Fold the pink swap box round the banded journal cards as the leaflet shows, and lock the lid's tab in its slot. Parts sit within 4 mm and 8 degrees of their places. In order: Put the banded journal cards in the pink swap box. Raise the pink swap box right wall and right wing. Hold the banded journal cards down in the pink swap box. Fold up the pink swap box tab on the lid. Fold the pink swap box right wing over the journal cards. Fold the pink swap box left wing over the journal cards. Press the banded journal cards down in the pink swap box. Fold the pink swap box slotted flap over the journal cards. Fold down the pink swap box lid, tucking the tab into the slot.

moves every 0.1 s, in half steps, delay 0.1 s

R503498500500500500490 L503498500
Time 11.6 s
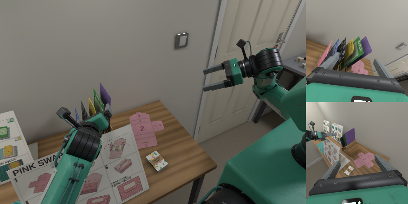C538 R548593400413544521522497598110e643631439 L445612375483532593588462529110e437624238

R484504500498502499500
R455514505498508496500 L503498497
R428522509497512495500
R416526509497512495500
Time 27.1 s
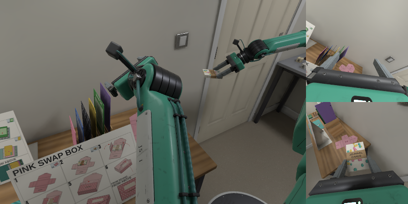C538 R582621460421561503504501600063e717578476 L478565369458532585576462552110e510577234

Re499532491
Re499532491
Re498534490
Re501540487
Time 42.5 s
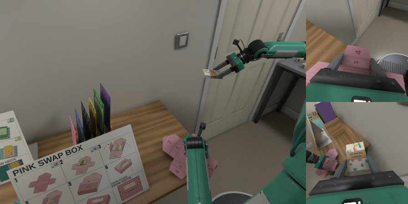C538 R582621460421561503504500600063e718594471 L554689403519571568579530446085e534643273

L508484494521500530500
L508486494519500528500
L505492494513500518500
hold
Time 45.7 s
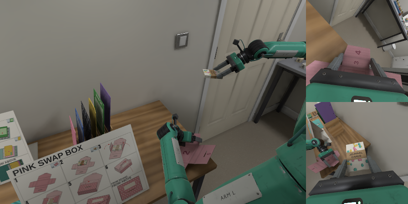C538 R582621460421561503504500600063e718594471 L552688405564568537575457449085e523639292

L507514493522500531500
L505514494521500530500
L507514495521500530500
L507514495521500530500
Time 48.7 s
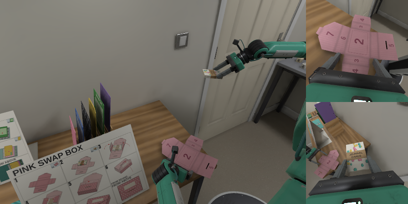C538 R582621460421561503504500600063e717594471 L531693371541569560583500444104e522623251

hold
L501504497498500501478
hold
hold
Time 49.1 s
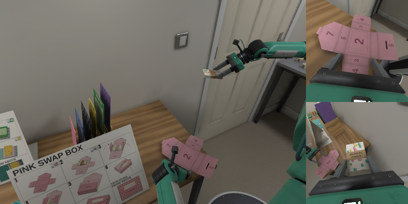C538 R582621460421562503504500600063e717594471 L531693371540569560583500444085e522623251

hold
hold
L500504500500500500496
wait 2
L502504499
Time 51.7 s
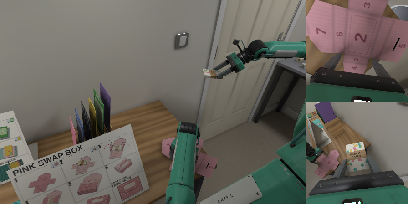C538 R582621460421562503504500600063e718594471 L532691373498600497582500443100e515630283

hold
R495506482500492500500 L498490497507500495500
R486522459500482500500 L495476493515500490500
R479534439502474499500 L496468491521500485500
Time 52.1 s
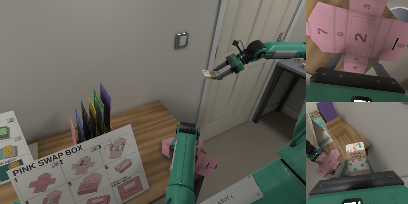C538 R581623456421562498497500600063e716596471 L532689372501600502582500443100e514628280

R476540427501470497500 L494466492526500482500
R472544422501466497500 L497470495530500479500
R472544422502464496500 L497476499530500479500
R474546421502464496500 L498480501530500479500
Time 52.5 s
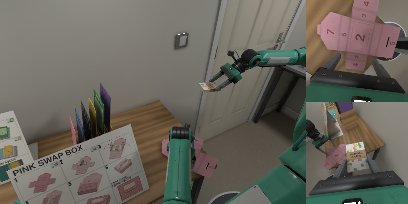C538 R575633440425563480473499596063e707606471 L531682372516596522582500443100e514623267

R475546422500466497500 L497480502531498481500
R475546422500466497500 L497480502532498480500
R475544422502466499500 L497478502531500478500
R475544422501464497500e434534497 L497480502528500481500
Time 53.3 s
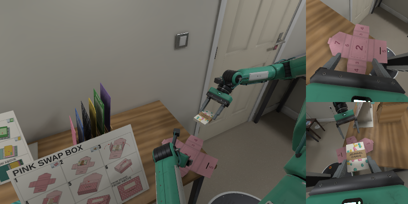C538 R563653407448567447428499570063e680623467 L529676373536577553583500444100e516617252

R473550433501470497500
R468558444501478497500
R460568460500488500500
R455574470500496500500
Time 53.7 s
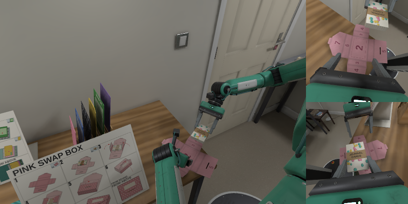C538 R556666395459568439418500557063e666630462 L529676373536577553583500444100e516617252

R450578477
R452574480
R459566483
R472544488
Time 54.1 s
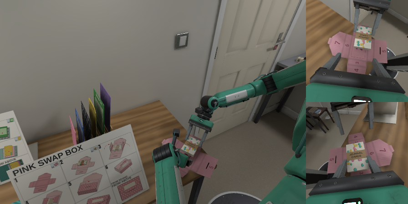C538 R545682390459568439417501556063e656637453 L529676373536577553583500444100e516617252

R489518495
hold
R504496502
hold
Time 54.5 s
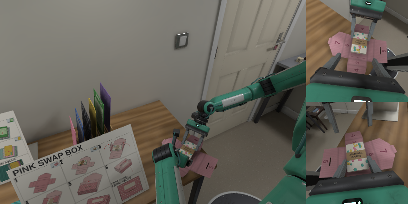C538 R543685390459568439417500556063e655637452 L529676373536577553583500444100e516617252

L503498501
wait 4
R503498501 L504498502
hold
hold
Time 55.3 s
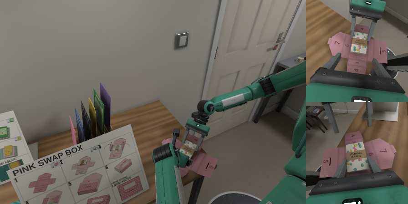C538 R543685390459568439417500556063e655637452 L530676373536577553583500444100e516617253

R503500501 L505500504503500501460
R501510494500498500500 L514508517511500495460
R502520489 L524518532518500487460
R503524486 L528528537521500485464
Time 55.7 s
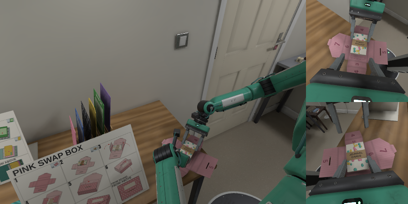C538 R543687389459568439417500556063e654638451 L531677376539573557582500443055e518620254

R503524491 L526536533520500486500
R504520495 L520536522513500491500
R503514501 L512534511
R503506501 L505520504503500501500
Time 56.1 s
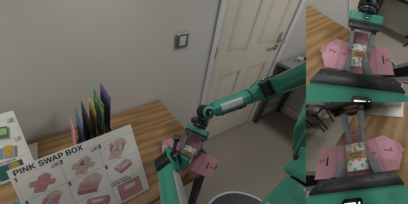C538 R543691387459568439417500556063e654639449 L536685382545562564582500443030e523628257

R504506502
hold
hold
R503502501502500499511 L500506500
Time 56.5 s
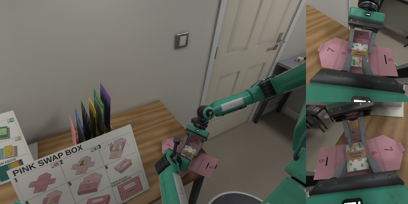C538 R543691387459568439417500556063e654639449 L536687382545562565582500443030e524628257

R501500502 L500512500
L501514497
R503492501500500500500 L501512497
R500478500 L502512496
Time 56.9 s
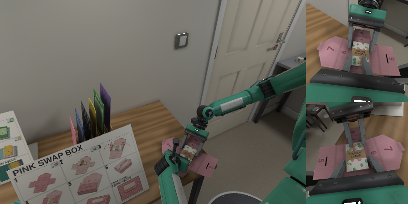C538 R543691388459568439417500556074e654639449 L535688382545561565582500443030e524629258

R492464506498500497500
R474454515494500492500
R456452524492500489500
R437456529490500485500
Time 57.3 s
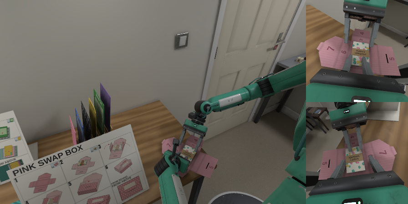C538 R538683391463568437417506556074e648636451 L535688382545561566582500443030e524629258

R427466531489500481500
R421478533487498478500
R420492532488498476500
R420502529490500478500
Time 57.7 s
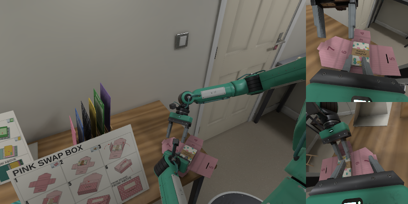C538 R521678398475567430419525553074e627630448 L535688382545560566582500443030e524629257

R428510526490500478500
R450524520490500482500
R472534512493502486500
R490526507
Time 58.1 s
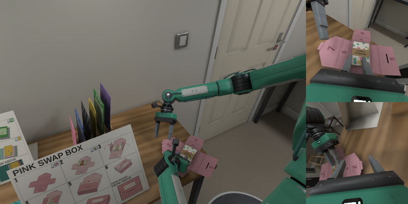C538 R509683402484564425424540550074e608623438 L535688382545560566582500443030e524629257

hold
hold
hold
hold
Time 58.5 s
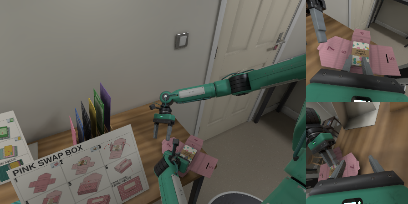C538 R509684402484564425424541551074e607623437 L535688382545561566582500443030e524629257

R504500499500500500460
R507502500500500500460
R507500500500500500464
hold
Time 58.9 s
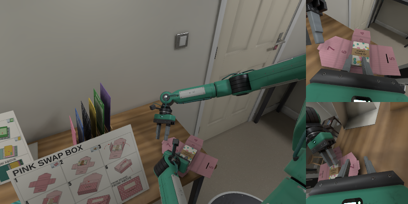C538 R509685402484564425424541551030e608623437 L535688382545560566582500443030e524629257

hold
hold
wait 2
R506512498
R511524495 L503514498
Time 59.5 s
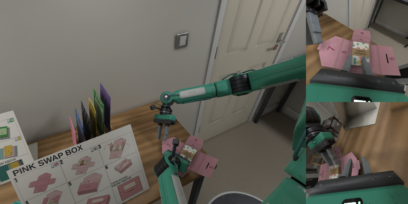C538 R510686402484564425424541551030e608623437 L535688382545560566582500443030e524629257

R514526493
R513518491
R516512491
R518504490501500502500
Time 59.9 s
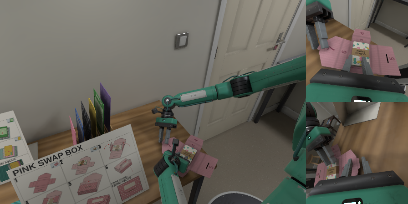C538 R512690400484564425424541551030e610626436 L535688382545560566582500443030e524629257

R513500494507500510500
R505500497513500518500
R503504501515500521500
R503504501516500523500
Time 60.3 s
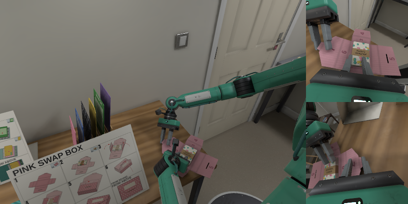C538 R513691399477568430420528554030e617629440 L535688382545560566582500443030e524629257

R504506499517500525500
R506508498517500525500
R506508498518498526500
R506506498518498526500
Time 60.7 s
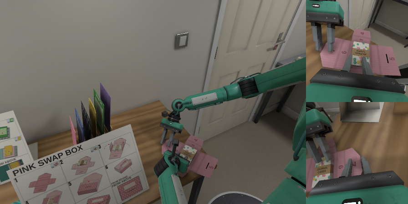C538 R514692399464571439417505556030e624632443 L535688382545560566582500443030e524629257

R508504497516500523500
R510502493511500519500
R513504491507500510500
R516506489500500500500
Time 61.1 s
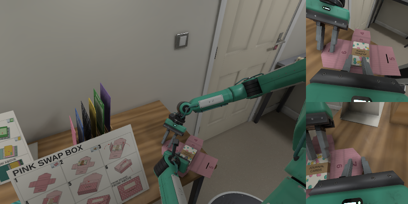C538 R515692398453570446418488556029e631634445 L535688382545560566582500443030e524629257

R516508489493498490500
R513510491489498481500
R508508497490500482500
R504506499493500486500
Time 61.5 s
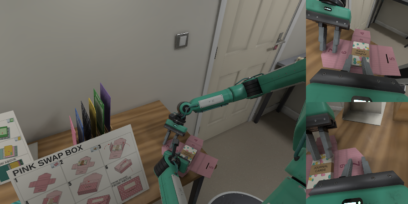C538 R516692397459570442417498556030e629634445 L535688382545560566582500443030e525629257

R503494501
R504480502
R511460505
R521446510503500501500e522490528
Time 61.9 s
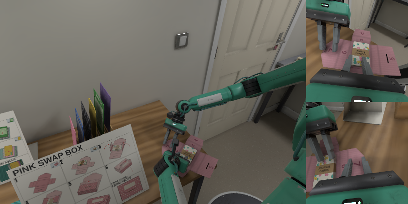C538 R518688397462571441417502556030e629632447 L535688382545560566582500443030e524629257

R542448522507500500500e540488540
R564456533508498497500e554484550
R580468534511498495500e563482551
R589480530511500492500
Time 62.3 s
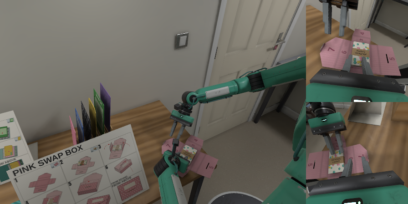C538 R530679403463575446417500556030e640629457 L535688382545560566582500443030e524629257

R596494519514500488500
R598504508517498486500
R588508500516498489500
R577510498515500490500
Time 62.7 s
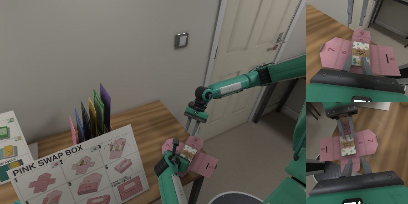C538 R550679406469584455417500556030e654626464 L535688382545560566582500443030e524629257

R545506498
R516502499502500496500 L502514496
hold
hold
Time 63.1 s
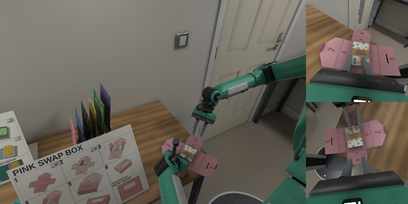C538 R556680406472586458417500556030e657625465 L535688382545560566582500443030e524629257

hold
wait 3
R499500498
hold
hold
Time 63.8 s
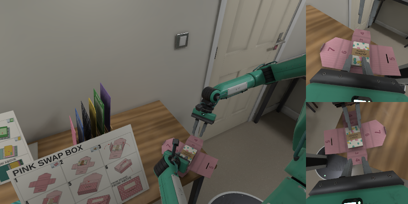C538 R555680406472586458417500556030e656625465 L535688382545560566582500443030e524629257

hold
R526522521511498492500
R546546538521498485500
R535554529524500486500
R511548509521500488500
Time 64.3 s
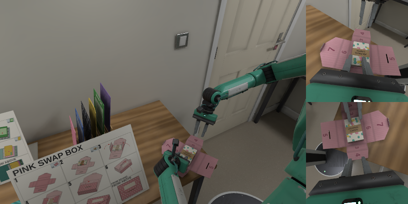C538 R561686411478592467417500555030e657625466 L535688382545560566582500443030e524629257

R499532496513500491500
R494514492
R494502487500500500500
R493494486497500502500
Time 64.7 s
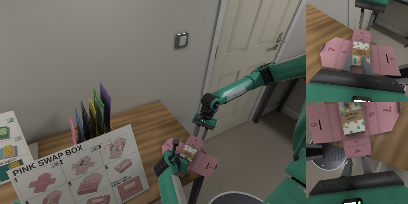C538 R561692410483595474417500556030e653626464 L535688382545560566582500443030e524629257

R491486484492500506500
R487480482489500508500
R483478475489500508500
R479476470489500508500
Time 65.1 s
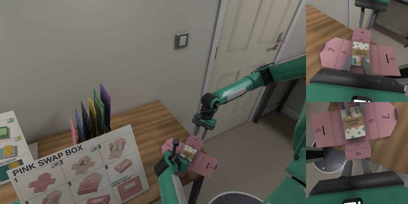C538 R558689407479593468417500556030e653627463 L535688382545560566582500443030e524629257

R480478468485500510500
R479482466482500513500
R477486463480500514500
R474490459480500514500
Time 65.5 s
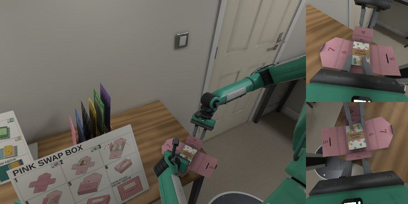C538 R554685399472586458417500555030e653629461 L535688382545560566582500443030e524629257

R475496461484500511500
R478498464487500509500
R479500466485500510500
R478504469482500513500
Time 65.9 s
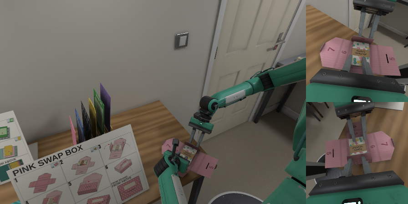C538 R548684391466578448417500555030e652633457 L535688382545560566582500443030e524629257

R480510468480500514500
R482510471482500513500
R483512473482500513500
R486512476485502510500
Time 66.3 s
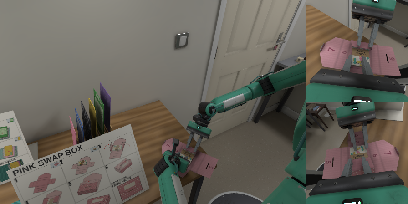C538 R544686385459567438417500555030e653638451 L535688382545560566582500443030e524629257

R490514482492502506500
R497512495497500502500
R507508507
R513502515
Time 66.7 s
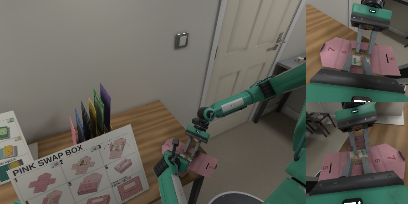C538 R542688382456561434417500555030e653639449 L535688382545560566582500443030e524629257

R518502522
R516504523
R511508516
R507514510
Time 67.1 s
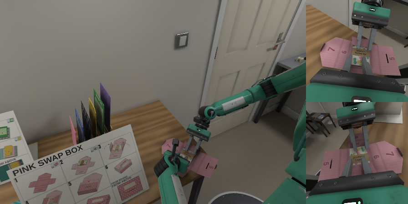C538 R544688385456561434417500555030e656639451 L535688382545560566582500443030e524629257

hold
hold
R507514507503500498500
hold
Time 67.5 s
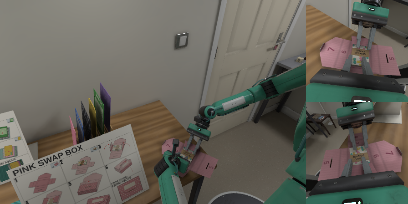C538 R544688386456560433417500555030e656639450 L535688382545560566582500443030e524629258

L503510498
L501488497495500503500
L495464493492500506500
R506514505 L480452485485500510500
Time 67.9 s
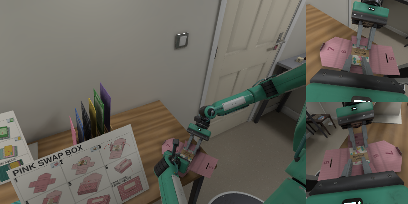C538 R544688386455560433417500555030e657639451 L535687381544562565582500443030e522627257

L466462472479500515500
L450476467474500518500
L438488467469500519500
L436494471469500519500
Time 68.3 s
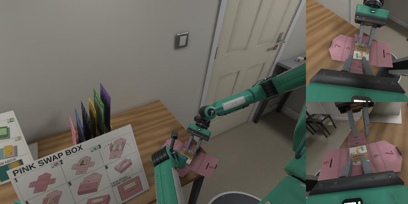C538 R544688386455560433417500555030e657639451 L526680375536577553583500444030e515618256

L444498476475500517500
L466500487485500510500
hold
hold
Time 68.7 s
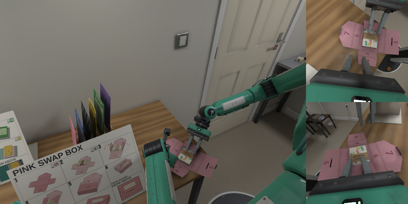C538 R544688386455560433417500555030e657639451 L516680371528587541583500444030e512616258

L501498502
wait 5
L503500501
hold
hold
hold
L482522474489500508500
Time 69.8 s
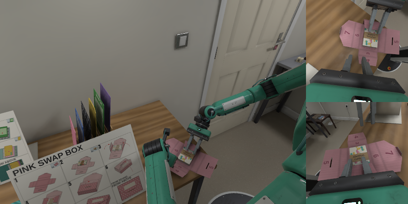C538 R544688386455560433417500555030e657639451 L516680371528587541583500444030e512616258

L466546451479500515500
L475558464477500516500
L494558487480500514500
L503540505489502508500
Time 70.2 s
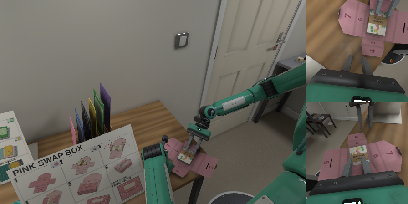C538 R544688386455560433417500555030e657639451 L511691364519594527583500444030e512617260

L506518508495500503500
L511502512500500500500
L513492515503500498500
L514478517508500497500
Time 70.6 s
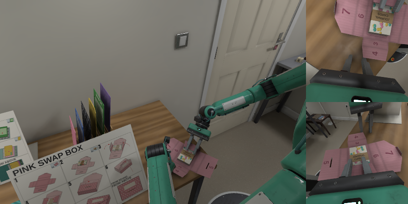C538 R544688386455560433417500555030e657639451 L512693367519595526582500443030e512619262

L518470522511500495500
L520470525511500492500
L522472531511500492500
L523476533515500490500
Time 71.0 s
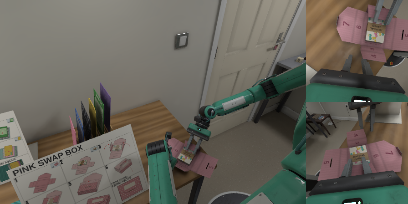C538 R544688386455560433417500555030e657639451 L516687372523591534582500443030e512619262

L524480534518500487500
L526486538520500486500
L529490541520500486500
L527494539516500489500
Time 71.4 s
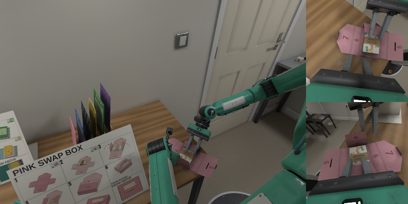C538 R544688386455560433417500555030e657639451 L521684380532583546582500443030e514622263

L528498537513500491500
L526502533515500490500
L523504533516498489500
L523506533518498487500
